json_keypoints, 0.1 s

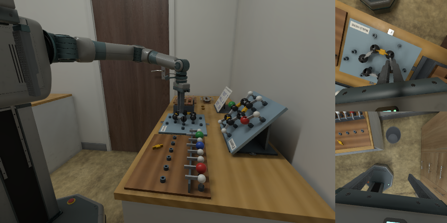R 453 -172 288, 0 0 -100, 0 -100 0, 128. L 513 594 59, -1 -1 -100, -71 70 0, 11. Base. Camera 834 -285 337, -40 87 -29, 91 42 -2
{"right": {"points": [452.9, -171.5, 408.1, 452.8, -97.7, 288.0, 452.6, -245.7, 288.2]}, "left": {"points": [514.3, 595.1, 179.3, 501.8, 605.2, 59.4, 524.0, 583.3, 59.3]}, "base": [0.0, 0.0, 0.000]}

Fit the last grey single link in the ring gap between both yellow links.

{"right": {"points": [453.0, -171.6, 408.1, 452.8, -97.8, 288.0, 452.6, -245.8, 288.2]}, "left": {"points": [515.0, 595.0, 172.9, 503.6, 604.0, 52.9, 523.7, 584.2, 52.8]}, "base": [0.1, 0.0, 0.000]}
